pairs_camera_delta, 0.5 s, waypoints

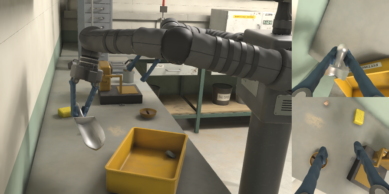R -40 -109 1426, -60 79 7, -71 -57 41, 72. L -226 58 1052, -21 98 5, 77 13 62, 10. Camera 557, 4 -95 -32

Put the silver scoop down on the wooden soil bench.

R: position x=+0 y=+0 z=+0 rotation rx=-0.1 ry=+0.0 rz=+0.0 | L: position x=-28 y=+85 z=+45 rotation rx=-9.3 ry=+19.6 rz=+6.0 grip=-10
